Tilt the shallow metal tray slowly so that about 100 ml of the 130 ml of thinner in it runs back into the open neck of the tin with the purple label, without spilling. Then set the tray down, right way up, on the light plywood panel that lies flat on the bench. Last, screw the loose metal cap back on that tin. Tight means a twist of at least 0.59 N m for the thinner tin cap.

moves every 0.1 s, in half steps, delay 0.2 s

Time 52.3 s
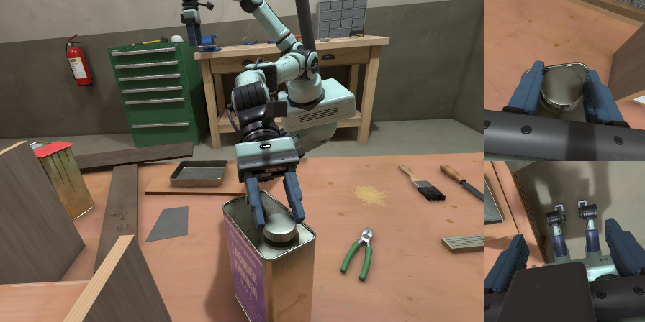C527 R446509565500600500510500600094e511467598 L506561322511557418401500487048e509530444

L498506501502554501500
L498506501502558501500e541476479
L496506501502560501500
L495506503502562501500
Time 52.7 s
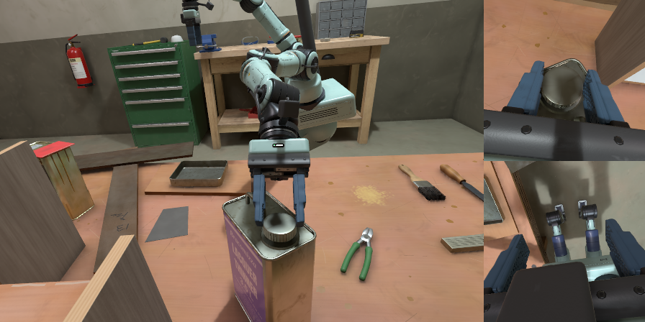C527 R446509565500600500510500600094e511467598 L505561322489556418401500513048e509523444

L495506503500562500500
L495506503500558500500
L497506503502548501500
L499506502502530501500
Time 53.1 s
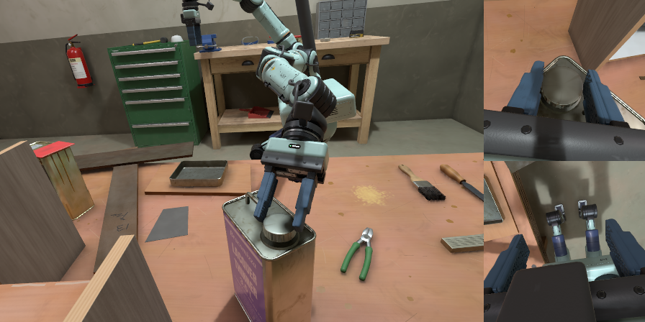C527 R446509566500600500510500600094e511467598 L504561322462556426411500545048e518522439

hold
hold
hold
hold
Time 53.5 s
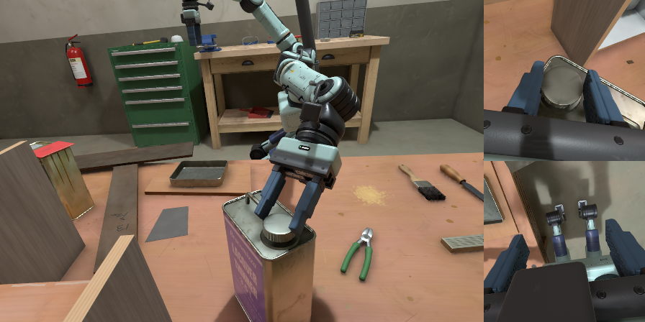C527 R446509565500600500510500600094e511467598 L504561322448556436422500563048e530525435

L502506501502502501510
L502506501502502501508
hold
L499498502500500500500
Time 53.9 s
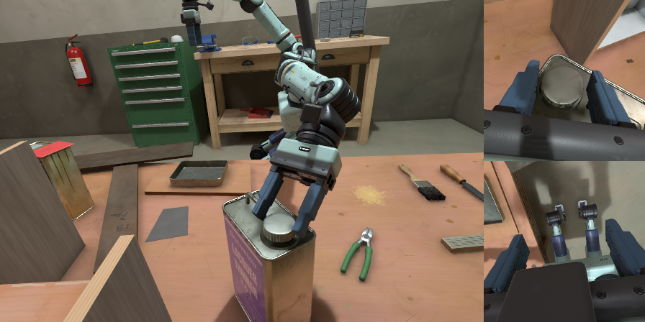C527 R446509565500600500510500600094e511467598 L504562322447556436423500564057e530526434

L498498499500490500500
L499500498500472500500
L501500498500452500500
L504500499501436498500
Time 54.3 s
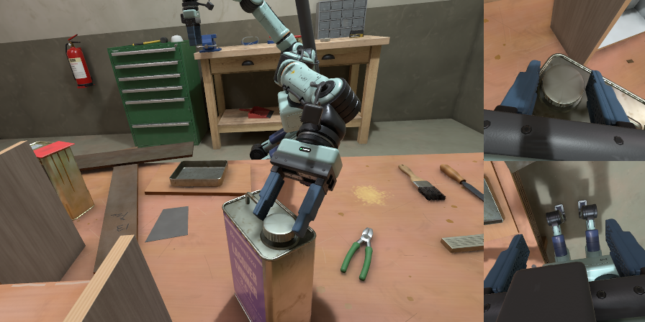C527 R446509565500600500510500600094e511467598 L504562322449556435421500562056e530526434

L506500500501426498500
L508498500501426498500
L506496500498428499500
L506496500498434499500
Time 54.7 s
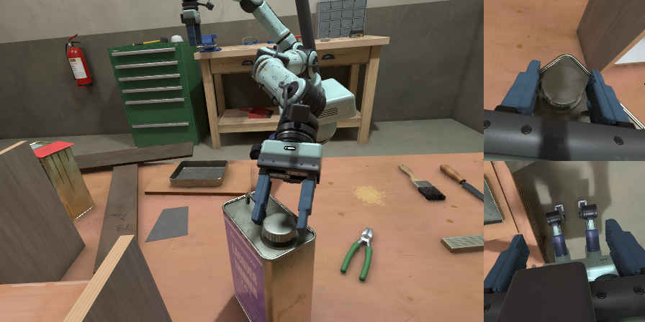C527 R446509565500600500510500600094e511467598 L505562322474557422405499531056e515522441

L502498499498442499500
L502498499498452499500
L502500499498462499460
L504502501498474499460
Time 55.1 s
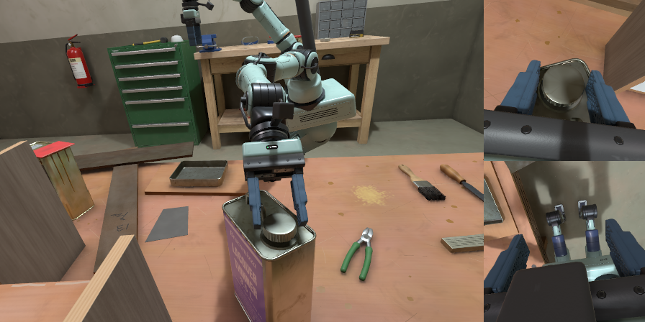C527 R446509565500600500510500600094e511467598 L505562322503557418400500496056e507526445

L502502501498486499460
L500502500500494500490
L500502500500502500490
L500502500500514500490
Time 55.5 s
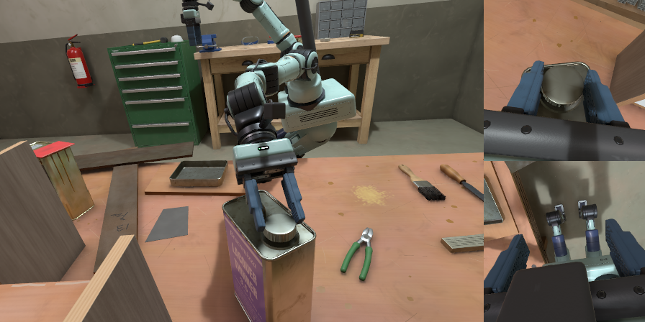C527 R446509565500600500510500600094e511467598 L506562322515557419402500482048e509531443

L498502499500528500500
L498506499500540500500
L498512499500550500500
L498516501500556500500e517460490
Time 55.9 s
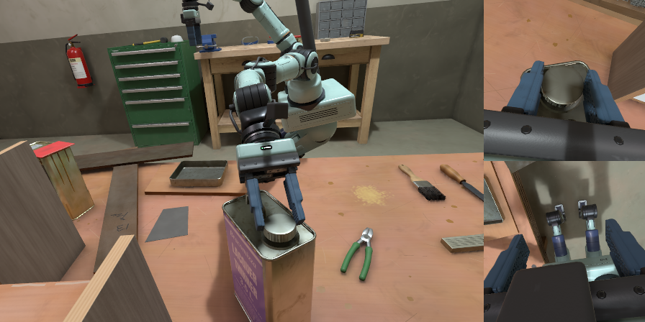C527 R446509565500600500510500600094e511467598 L506562322507557418400500491048e508530444

L496520501502558501500e537470481
L496524501502558501500e547490474
L496528501502554501500
L498532501502546501500
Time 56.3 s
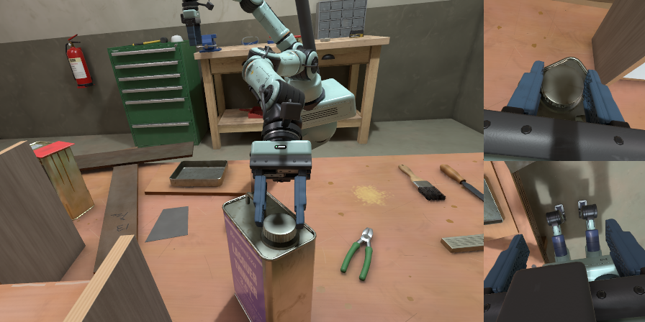C527 R446509566500600500510500600094e511467598 L505562322482556419402500521048e510522444

L498534501502538499500
L498536501505530497500
L498538501505526497500
L499538502505522497500
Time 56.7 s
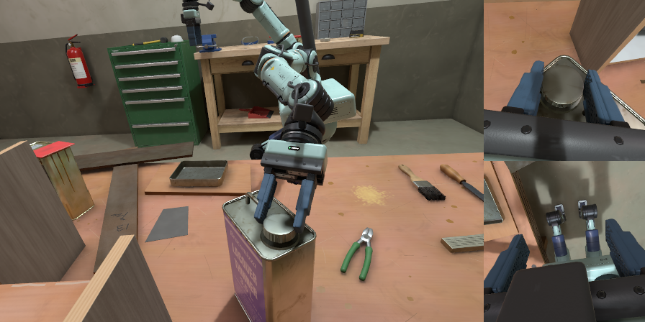C527 R446509566500600500510500600094e511467598 L504562322462554425411500545048e517522440

L499538502505520497500
L499538502507518496500
L499538502507516496500
hold
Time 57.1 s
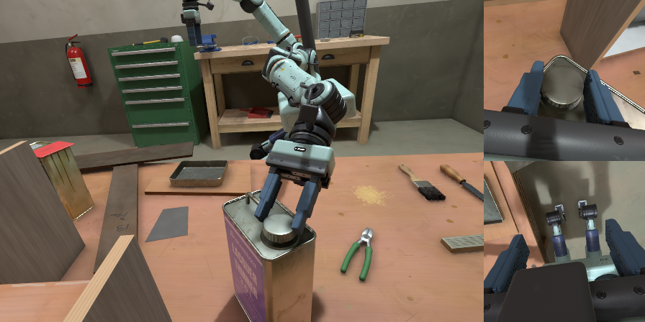C527 R446509566500600500510500600094e511467598 L504562322454554429416500555048e522523437

hold
hold
hold
L500538500507512496500
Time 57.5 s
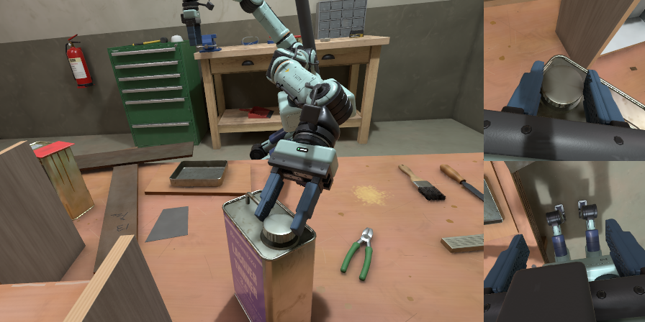C527 R446509566500600500510500600094e511467598 L504562322451554431419500558048e525524436

L499538502507518496500
L499538502505522495500
L497538503505520495500
hold
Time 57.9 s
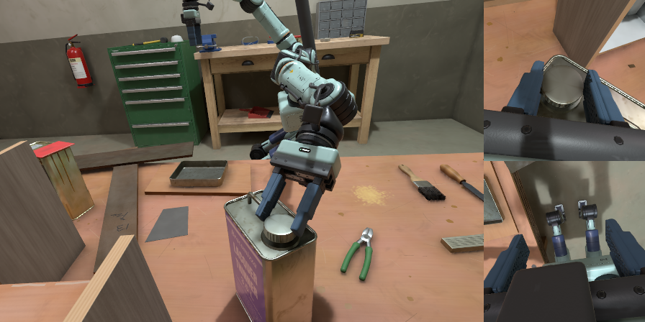C527 R446509566500600500510500600094e511467598 L504562322448554434421500562048e528525435

hold
hold
hold
L497530503507504496500
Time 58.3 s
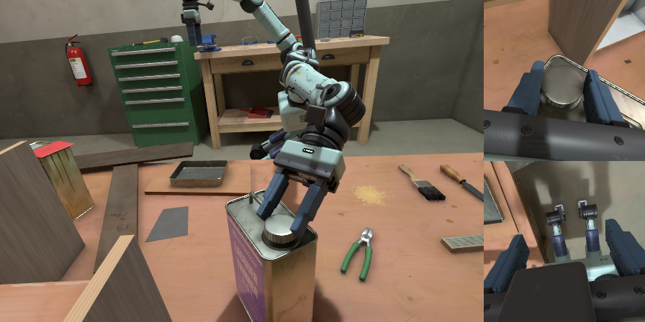C527 R446509566500600500510500600094e511467598 L504562322445554436425500566048e534527433

L497520503507502496500
L499510504
L499504504505502497511
L499502504
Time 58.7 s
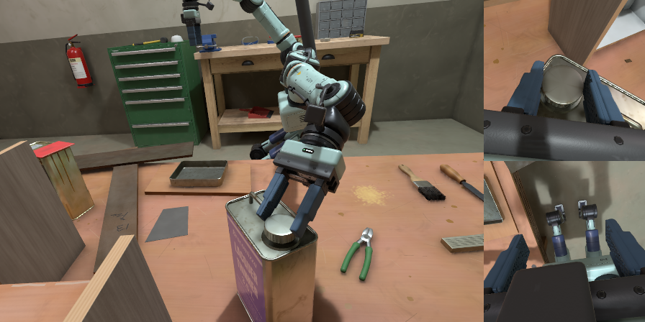C527 R446509566500600500510500600094e511467598 L504562322445554437425500566048e534527433

L499496502
hold
L502496501
L503488503
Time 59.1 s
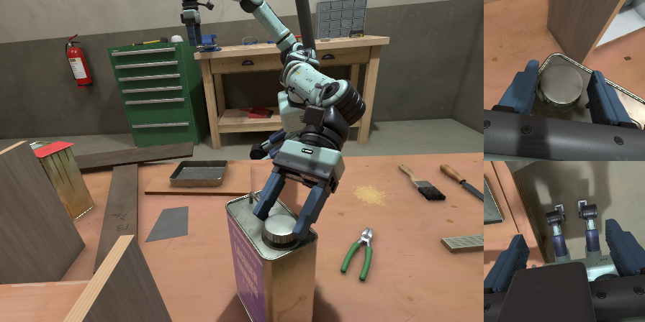C527 R446509565500600500510500600094e511467598 L504562322445556438425500566059e534527433

L507474506
L511450520
L517432534
L518426559
